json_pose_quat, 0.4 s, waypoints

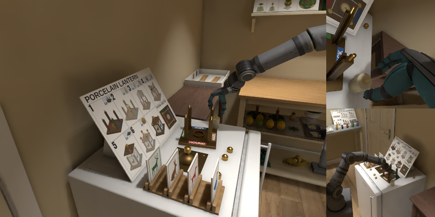R 568 190 91, 0 1 -100, 97 -24 0, 54, tips 13 6 105, 18 72 105, 3 73 105. Base. Camera 197 963 459, 61 -68 -40, -75 -66 -3
{"arm": {"position": [0.568, 0.190, 0.091], "rotation": [0.003, -0.787, -0.616, -0.002], "gripper": 0.054, "thumb": [0.013, 0.006, 0.105], "index": [0.018, 0.072, 0.105], "middle": [0.003, 0.073, 0.105]}, "base": [0.000, 0.000, 0.000]}

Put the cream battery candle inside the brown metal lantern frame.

{"arm": {"position": [0.571, 0.192, 0.040], "rotation": [-0.001, -0.785, -0.619, -0.004]}}
